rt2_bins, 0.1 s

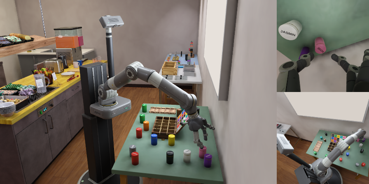R 837 71 109, 30 21 -93, -17 97 17, 55, tips 0 -40 176, 30 125 157, 0 38 178, -30 123 158. Base. Camera 1391 -1097 864, -64 70 -33, 74 67 -3

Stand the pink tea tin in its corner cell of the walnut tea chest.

0 127 127 119 128 128 129 163 128 128 128 128 128 128 128 128 128 128 128 128 128 128 128
